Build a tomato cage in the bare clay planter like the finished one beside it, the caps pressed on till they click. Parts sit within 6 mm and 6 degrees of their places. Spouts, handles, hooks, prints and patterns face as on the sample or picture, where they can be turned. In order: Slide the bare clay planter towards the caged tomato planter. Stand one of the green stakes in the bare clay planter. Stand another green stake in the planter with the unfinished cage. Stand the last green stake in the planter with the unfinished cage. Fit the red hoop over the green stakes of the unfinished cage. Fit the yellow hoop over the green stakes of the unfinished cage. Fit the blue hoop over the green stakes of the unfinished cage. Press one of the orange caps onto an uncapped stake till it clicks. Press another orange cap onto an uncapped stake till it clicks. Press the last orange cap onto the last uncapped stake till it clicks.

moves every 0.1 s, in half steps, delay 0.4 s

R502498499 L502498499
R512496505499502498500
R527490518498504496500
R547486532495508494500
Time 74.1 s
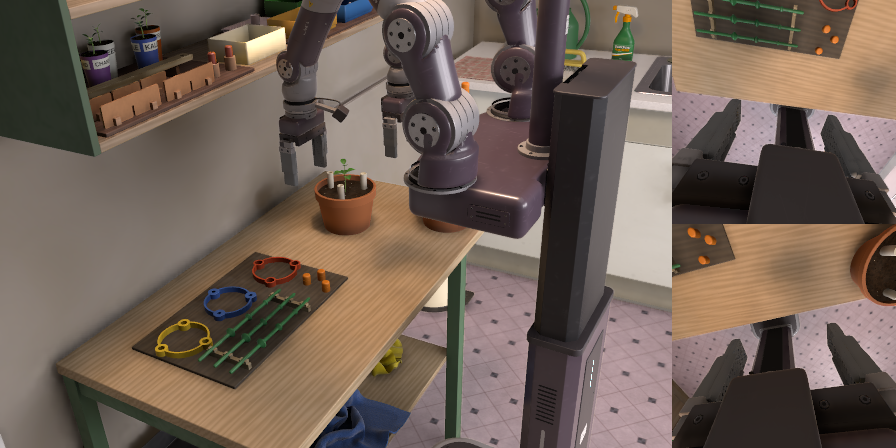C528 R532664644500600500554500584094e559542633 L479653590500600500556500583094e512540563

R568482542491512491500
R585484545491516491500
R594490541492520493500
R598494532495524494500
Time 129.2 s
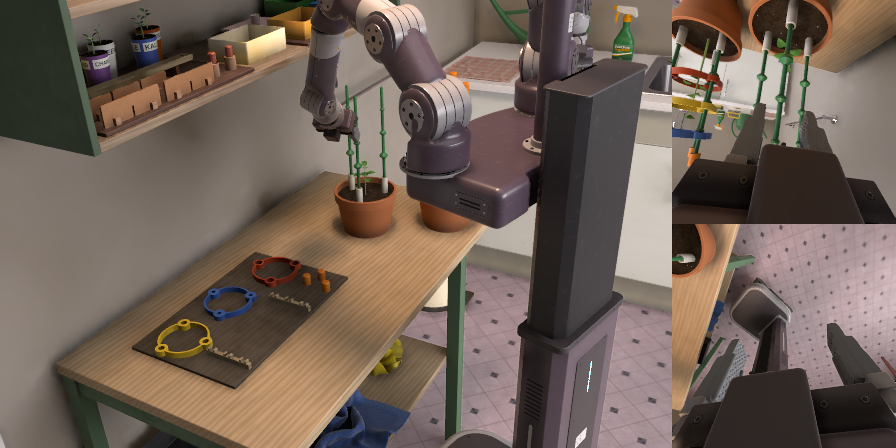C528 R636648671500600500599500516094e616534635 L502666674527566570407498538042e502565607

L465534467486522527500
L465534467484522528500
L465534467484522528500
L465534467484522528500
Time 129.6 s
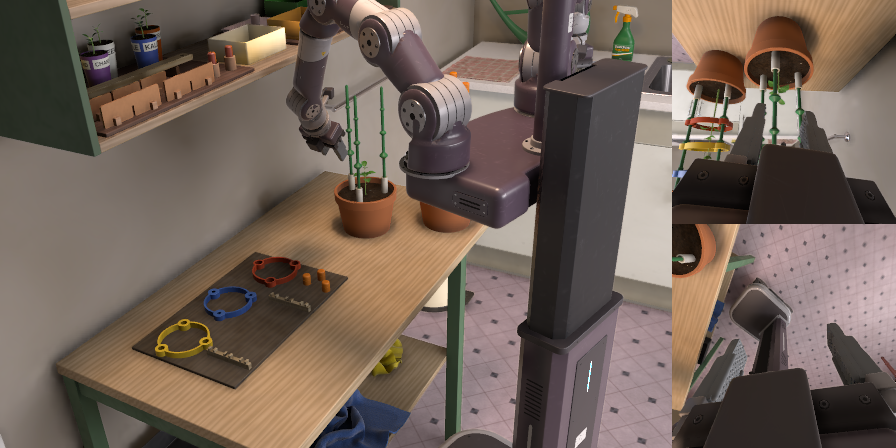C528 R636648671500600500599500516094e616534635 L493674665525579556419486557042e498568606

L466534468486520530500
L469532468486520530500
L469532468486520530500
L468534467486520530500
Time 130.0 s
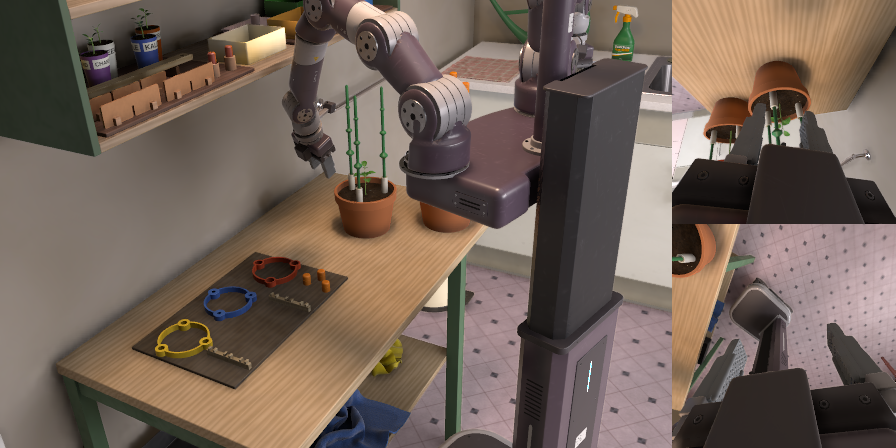C528 R636648671500600500599500516094e616534635 L485682658516589543433478571042e496570607

L469534466486520530500
L471534467486520530500
L472534469486520530500
L472534469486520530500
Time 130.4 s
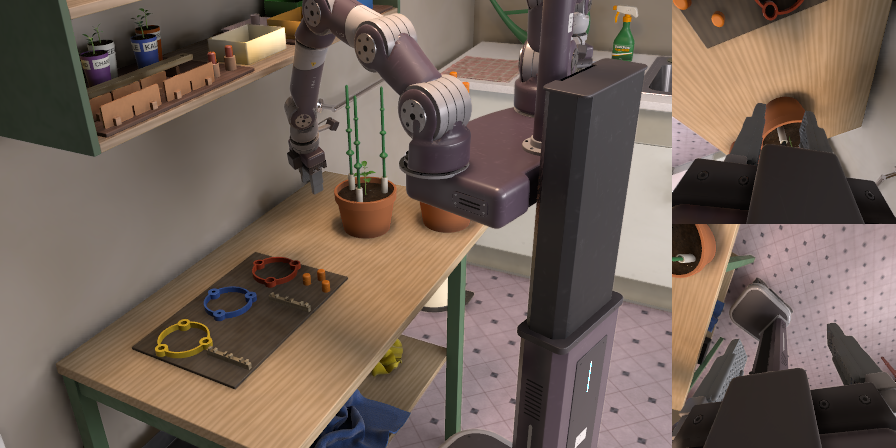C528 R636648671500600500599500516094e616534635 L477690652503595532451473583042e496573608

L472534469486520530500
L474536467487520531500
L475536469487518531500
L475536469487518531500
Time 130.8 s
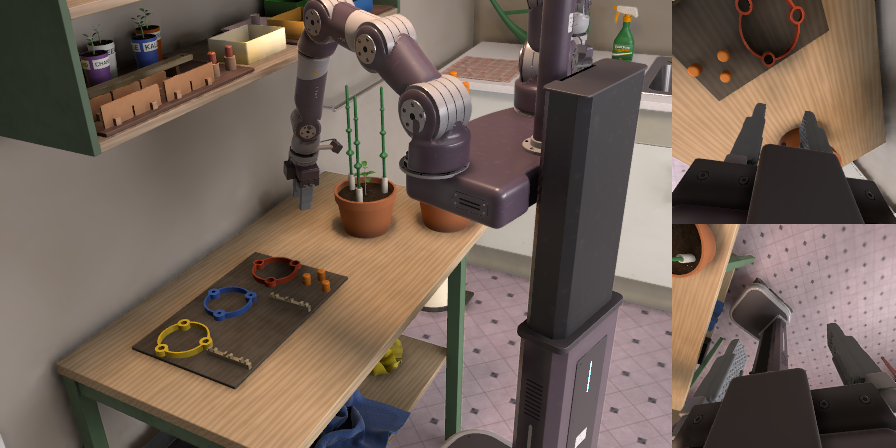C528 R636648671500600500599500516094e616534635 L470698646486596523470474592042e496578610

L474540467487520531500
L473542470487520531500
L472546469487520531500
L472550466488522530500
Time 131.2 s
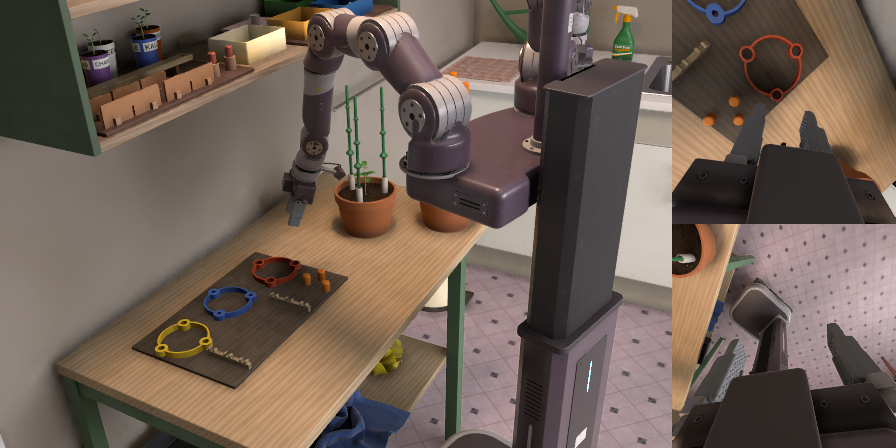C528 R636648671500600500599500516094e616534635 L464705640468593517490479597042e497586611

L471554467490522529500
L471556467490520526500
L476548473492518519500
L484536480496514514500
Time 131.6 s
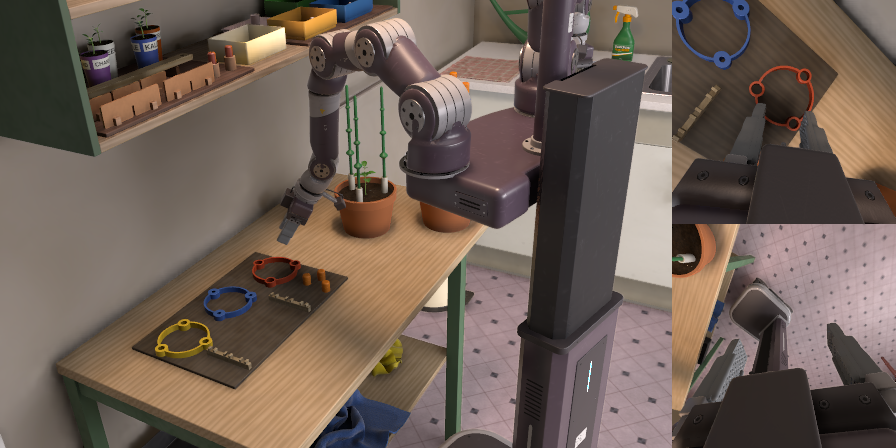C528 R636648671500600500599500516094e616534635 L459713634452586515507487599042e497598612

L491518486
L498506494
hold
hold
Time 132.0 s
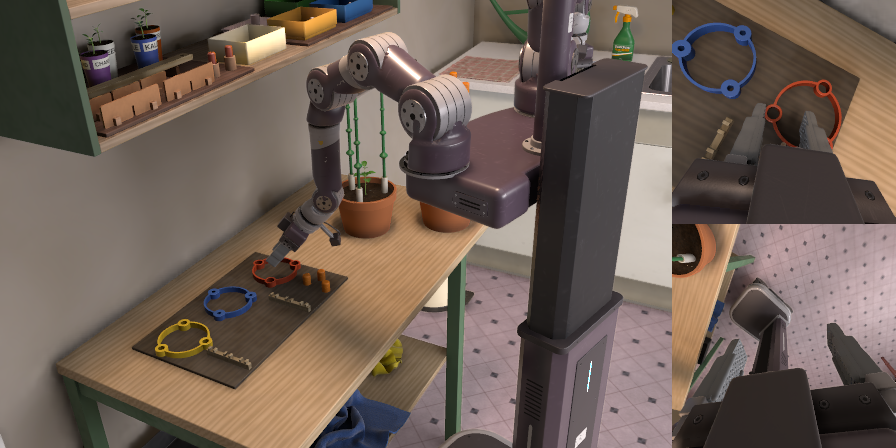C528 R636648671500600500599500516094e616534635 L452726628438576518526499597042e494613610

hold
hold
hold
L502498499
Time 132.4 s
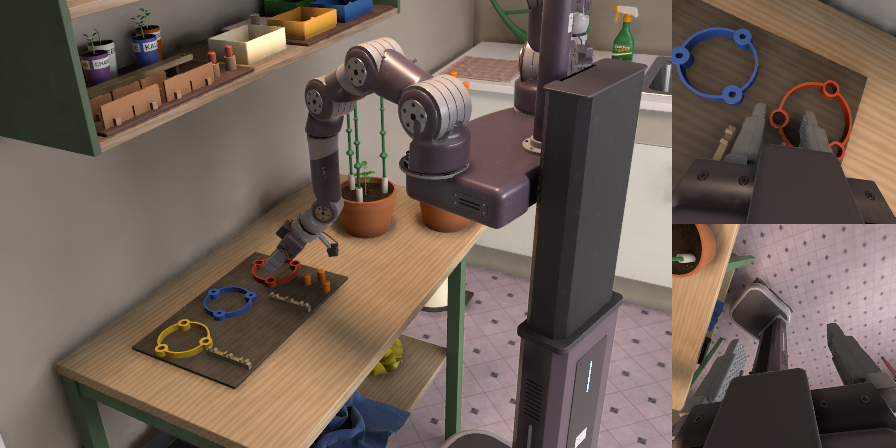C528 R636648671500600500599500516094e616534635 L450729627436574519528500596042e493617608

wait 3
L492512499500502500500
L481528502500504500500
L480538501
L484542500500502500500
L492538499500502500500
L499528498
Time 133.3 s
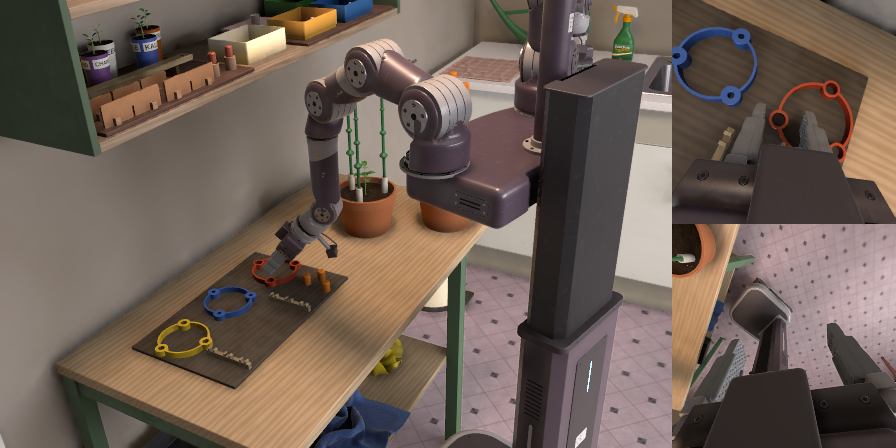C528 R636648671500600500599500516094e616534635 L449731627436574519529500596042e493618608

L503514497
hold
hold
L500498497500500500497
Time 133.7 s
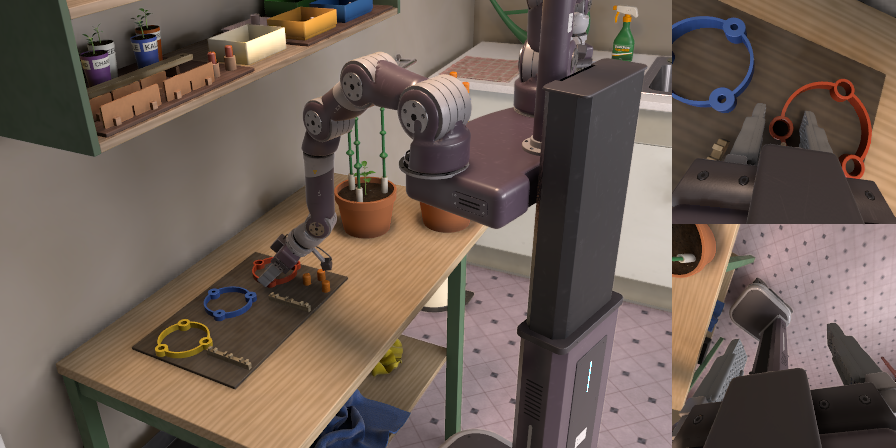C528 R636648671500600500599500516094e616534635 L446739628436574520530500595042e492627606

hold
hold
L500498500500500500462
hold
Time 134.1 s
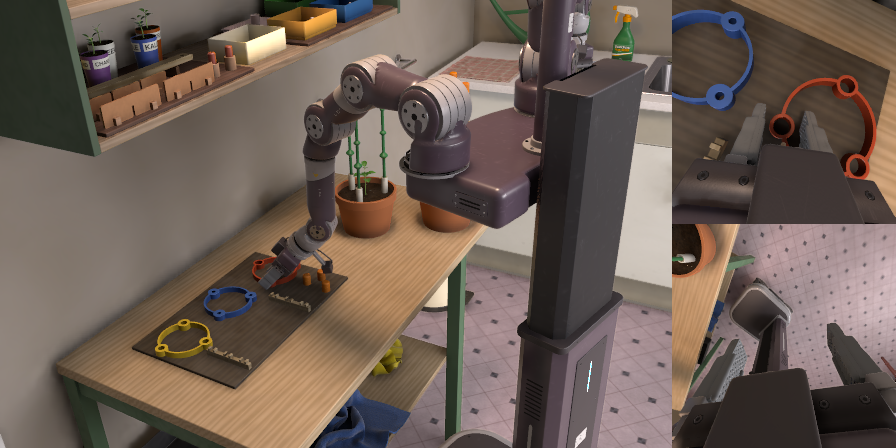C528 R636648671500600500599500516094e616534635 L446740627436574520531500595042e492629606

hold
hold
hold
L500476497
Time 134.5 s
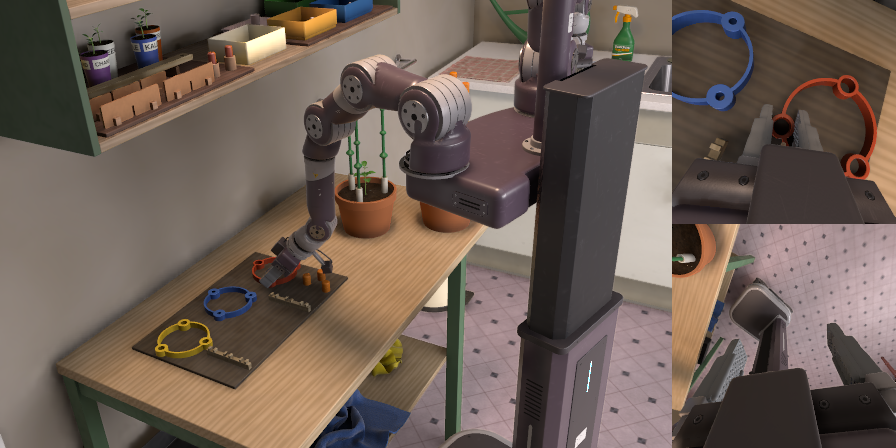C528 R636648671500600500599500516094e616534635 L446741627436575520531500595027e492629606

L502452499
L505432503
L512420508
L522412518501498502500
L531406529
L533402535503498500500
